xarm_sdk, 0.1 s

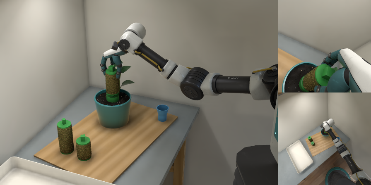R 568 -625 248, 4 3 -100, 79 -61 1, 46, tips 16 14 124, 23 75 125, 7 75 125, -10 43 56, -22 41 51. Base. Camera 512 897 1002, -3 -87 -49, -100 4 0
arm.set_servo_cartesian([568.3, -624.6, 248.5, 179.6, -2.8, 52.6])
arm.set_gripper_position(405)
arm.move_thumb(15.9, 14.3, 124.5)
arm.move_index(23.5, 74.8, 125.5)
arm.move_middle(6.6, 75.4, 125.2)
arm.move_ring(-9.7, 43.4, 55.6)
arm.move_little(-21.8, 41.5, 50.7)
base.move(0.0, 0.0, 0.0)

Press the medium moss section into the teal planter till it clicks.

arm.set_servo_cartesian([568.2, -624.5, 248.5, 179.6, -2.8, 52.6])
arm.set_gripper_position(271)
arm.move_thumb(19.1, 50.3, 114.4)
arm.move_index(22.2, 57.6, 121.5)
arm.move_middle(6.1, 57.4, 119.2)
arm.move_ring(-9.9, 43.7, 55.4)
arm.move_little(-21.5, 41.5, 50.7)
base.move(0.0, 0.1, 0.0)
